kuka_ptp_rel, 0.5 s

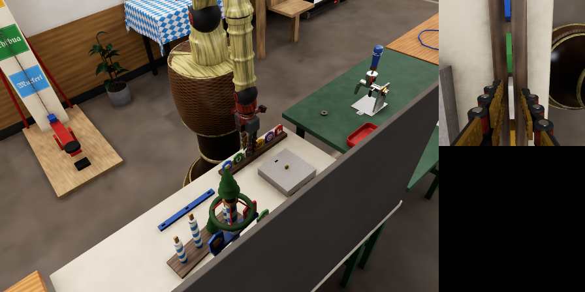R joints 13 19 49 108 -2 4 73, 388 -80 56, -1 0 -100, -100 -10 1, 22. Torso joints 277. Base. Camera 1168 -638 1012, -63 34 -69, 56 82 -10

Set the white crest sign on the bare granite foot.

PTP_REL {A1 0.00, A2 0.01, A3 0.00, A4 0.00, A5 0.06, A6 -0.01, A7 -0.07}
GRIP(0.0)
